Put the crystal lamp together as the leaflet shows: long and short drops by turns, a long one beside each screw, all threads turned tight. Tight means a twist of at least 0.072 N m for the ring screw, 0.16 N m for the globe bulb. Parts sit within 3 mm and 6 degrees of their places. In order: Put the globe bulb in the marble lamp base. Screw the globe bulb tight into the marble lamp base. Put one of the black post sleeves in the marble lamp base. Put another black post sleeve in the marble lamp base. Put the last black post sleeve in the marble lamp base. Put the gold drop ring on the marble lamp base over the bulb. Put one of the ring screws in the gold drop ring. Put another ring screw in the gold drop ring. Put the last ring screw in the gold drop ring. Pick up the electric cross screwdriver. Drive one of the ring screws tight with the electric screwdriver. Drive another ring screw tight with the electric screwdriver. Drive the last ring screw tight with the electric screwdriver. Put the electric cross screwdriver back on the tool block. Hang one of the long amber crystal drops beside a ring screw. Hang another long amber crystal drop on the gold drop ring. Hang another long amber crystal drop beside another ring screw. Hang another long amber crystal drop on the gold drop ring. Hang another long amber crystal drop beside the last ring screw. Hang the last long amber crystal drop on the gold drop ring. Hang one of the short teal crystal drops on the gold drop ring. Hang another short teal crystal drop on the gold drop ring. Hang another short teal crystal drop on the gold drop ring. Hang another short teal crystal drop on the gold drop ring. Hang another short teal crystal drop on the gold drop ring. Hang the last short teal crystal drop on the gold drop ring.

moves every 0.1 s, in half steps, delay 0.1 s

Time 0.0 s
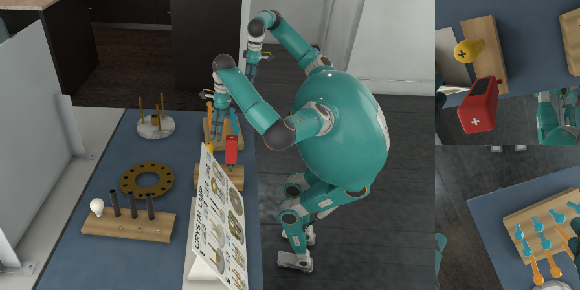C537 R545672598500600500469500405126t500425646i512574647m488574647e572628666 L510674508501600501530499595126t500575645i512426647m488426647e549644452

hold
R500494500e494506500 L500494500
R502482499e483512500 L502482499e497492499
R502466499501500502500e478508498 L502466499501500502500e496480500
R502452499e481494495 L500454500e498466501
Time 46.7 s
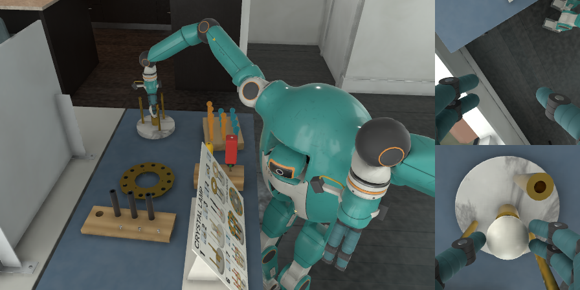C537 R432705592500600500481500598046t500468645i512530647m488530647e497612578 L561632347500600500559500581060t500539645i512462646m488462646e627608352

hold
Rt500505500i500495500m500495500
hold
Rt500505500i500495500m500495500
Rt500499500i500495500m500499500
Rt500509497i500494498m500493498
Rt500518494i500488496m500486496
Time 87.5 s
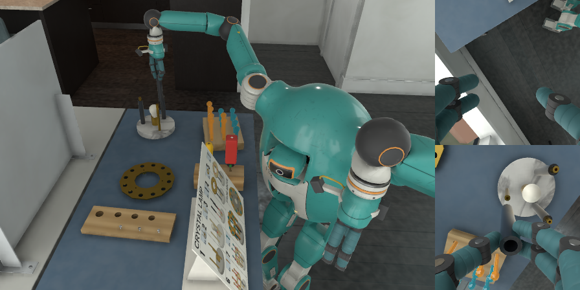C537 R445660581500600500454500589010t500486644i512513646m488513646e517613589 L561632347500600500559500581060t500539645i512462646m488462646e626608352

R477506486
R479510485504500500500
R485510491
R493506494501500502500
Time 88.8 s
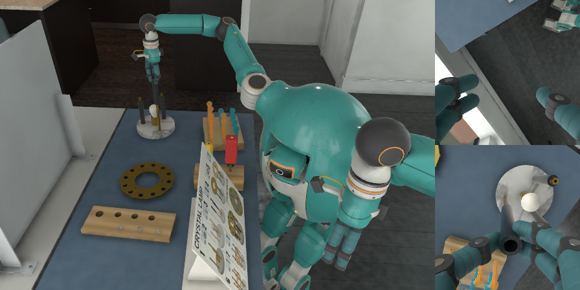C537 R440664578499600503454497589010t500486644i512513646m488513646e514613588 L561632347500600500559500581060t500539645i512462646m488462646e626608352

R500504500
R500502500
hold
hold
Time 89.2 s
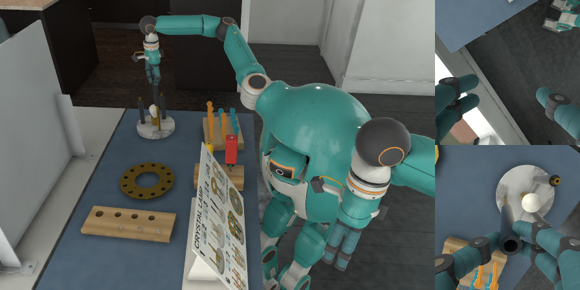C537 R440665578499600503454497589010t500486644i512513646m488513646e514613588 L561632347500600500559500581060t500539645i512462646m488462646e626608352

R500524500t500514494i500488495m500489496
R500552500t500511496i500490496m500492497
R500576500t500509497i500491497m500493498
R503590501t500508497i500493497m500494498e497512503
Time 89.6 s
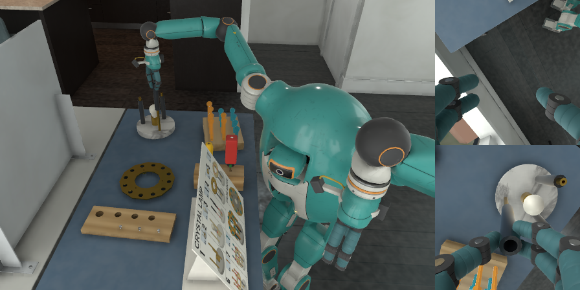C537 R440675578499600503454497589011t500486645i512513646m488513646e514614588 L561632347500600500559500581060t500539645i512462646m488462646e626608352

R502594499t500507497m500495498e493514503
R500592500t500506498i500494498e487510501
R501574502m500496499
R502556499t500505498i500495498
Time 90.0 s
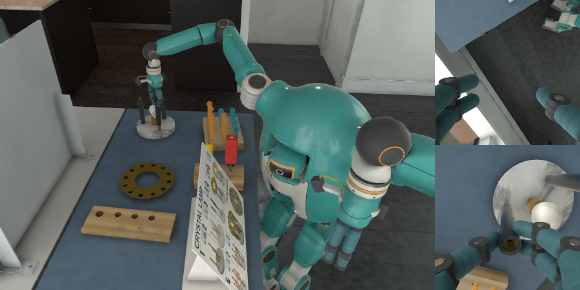C537 R440695578499600503454497589012t500485645i512514646m488514646e511616588 L561631347499600500559500581060t500539645i512462646m488462646e627608352

R502528499
hold
hold
hold
Rt500502499i500497499m500498499
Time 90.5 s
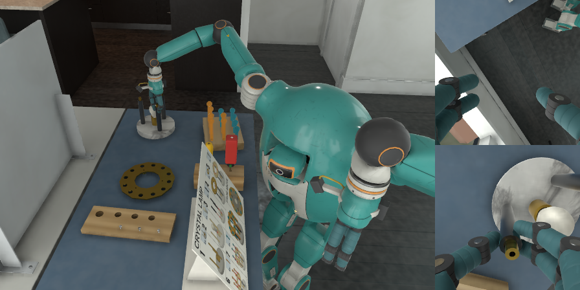C537 R440698578499600503454497589012t500485645i512514646m488514647e510616588 L561632347500600500559500581060t500539645i512462646m488462646e627608352

R500496500t500501500i500499500m500499500
Rt500499500i500502500m500502500
R500488500t500497500i500503500m500503500
R500454500t500496500i500504500m500504500
R500420496t500492500i500508500m500509500
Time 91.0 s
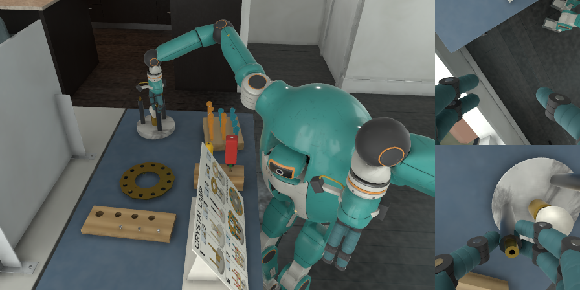C537 R440696578499600503454497589017t500483645i512517647m488516647e511616588 L561632347500600500559500581060t500539645i512462646m488462646e627608352

R501414471t500484500i500515500m500516500
R502432441499502498500t500478500i500522500m500522500
R503472412t500481500i500519500m500519500e483504494
R503510391497502499500t500488500e470508490
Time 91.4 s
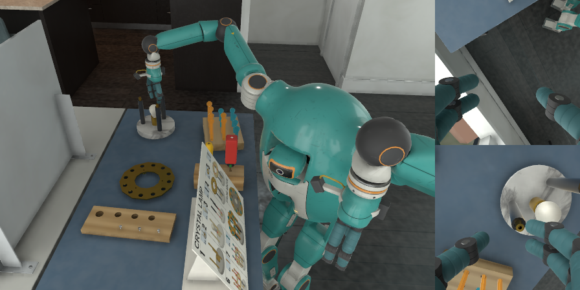C537 R441679570499600502455497589052t500465645i512534647m488534647e512615588 L561632347500600500559500581060t500539645i512462646m488462646e626608352

R504530382497504499500e460508486
R506534381497504499500
R506538381497504499500t500499500
R506542386497504499500
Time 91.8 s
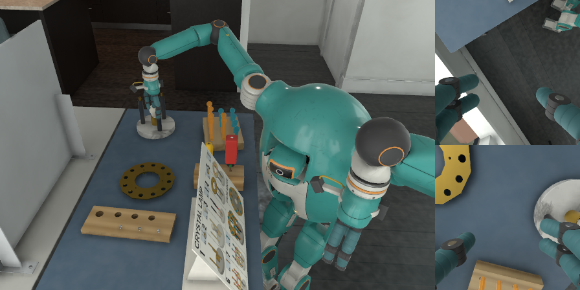C537 R442686544500600502457499590068t500457645i512542647m488542647e501616583 L561631347500600500559500581060t500539645i512462646m488462646e626608352

R504540386496502500500
R506540386496502500500
R506542387497504499500
R507542383497504499500
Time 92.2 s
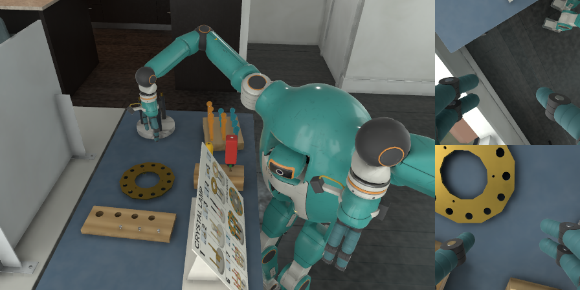C537 R443695519501600500459500591069t500456645i512542647m488542647e486621574 L561632347500600500559500581060t500539645i512462646m488462646e626608352

R507542383
R506542387496502501500
R504546388496504500500e439528423
R506550396
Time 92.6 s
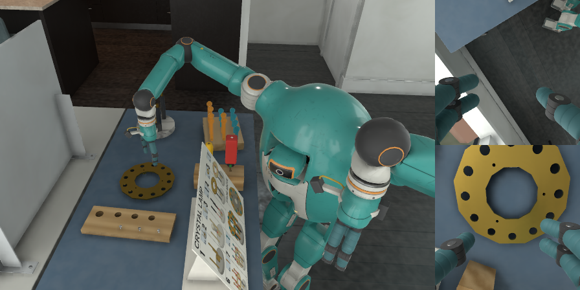C537 R444704494501600498461502592069t500456645i512542647m488542647e470628558 L561632347500600500559500581060t500539645i512462646m488462646e626608352

R504558429498502501500
R504566466
R500542489
R500514500
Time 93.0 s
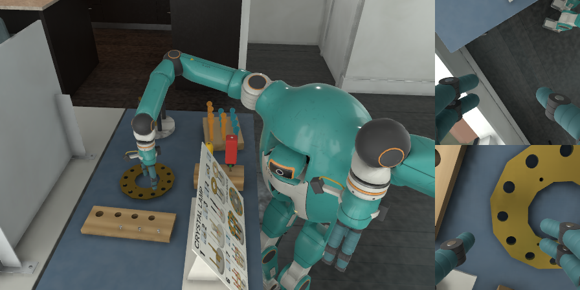C537 R445717480502600498462503593069t500456645i512542647m488542647e465634548 L561632347500600500559500581060t500539645i512462646m488462646e626608352

hold
hold
R498518501
R497536503
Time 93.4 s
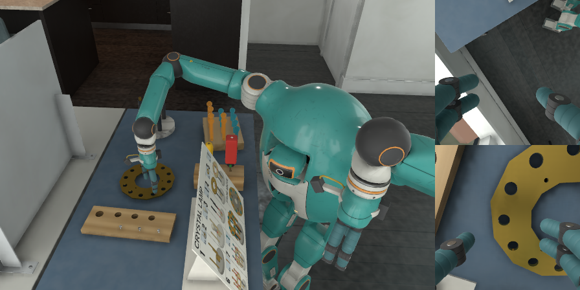C537 R445718480501600497462503593069t500456645i512542647m488542647e464635548 L561632347500600500559500581060t500539645i512462646m488462646e627608352

R498546505
R497546503
R500538500
R500526500
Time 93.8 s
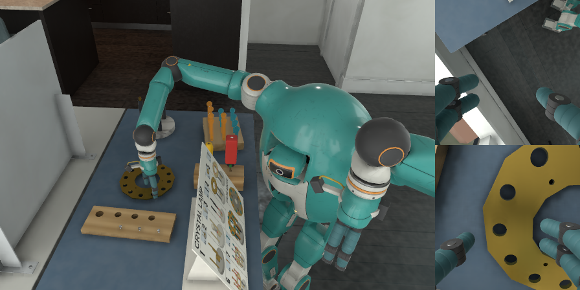C537 R444728481501600497462503593069t500456645i512542647m488542647e463639547 L561632347500600500559500581060t500539645i512462646m488462646e627608352

R500512500
hold
hold
Rt500504500i500496500m500496500
Rt500505500i500495500m500495500
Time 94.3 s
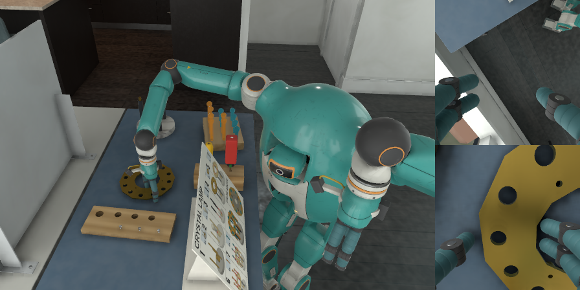C537 R444730481501600497462503593068t500457645i512542647m488542647e463640547 L561632347500600500559500581060t500539645i512462646m488462646e627608352

Rt500505500i500495500
Rt500505500i500495500m500495500
Rt500505500i500495500m500495500
Rt500505500i500495500m500499500
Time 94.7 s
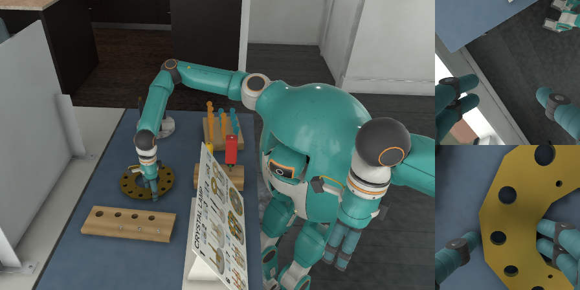C537 R444730481501600497462503593056t500463645i512536647m488537647e463640547 L561632347500600500559500581060t500539645i512462646m488462646e627608352

R500500500t500505500i500500499
Ri500496499m500496499
Rt500515497i500487498m500486498
Rt500525492i500479495m500478495
Rt500528490i500477494m500477494
Rt500529490i500476494m500476494
hold
R500498500
R500496500
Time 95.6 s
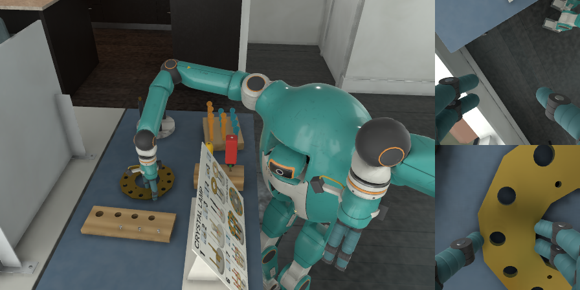C537 R444730481501600497462503593050t500467645i512534646m488534646e463640547 L561632347500600500559500581060t500539645i512462646m488462646e627608352

R500492500502502499500
R500490500503502501500
R500488500503500501500
R500482500504500500500
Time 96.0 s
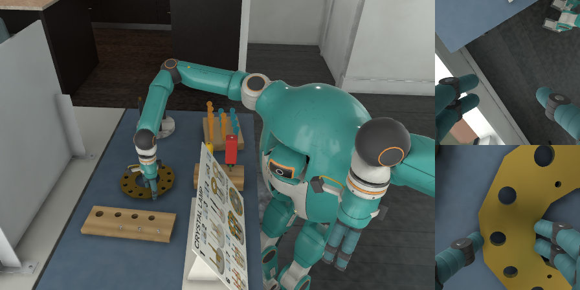C537 R444729481501600499463502593050t500468645i512534646m488535647e463639547 L561632347500600500559500581060t500539645i512462646m488462646e626608352

R500474500
R500462500
R498450505503502501500
R496440512503504503500
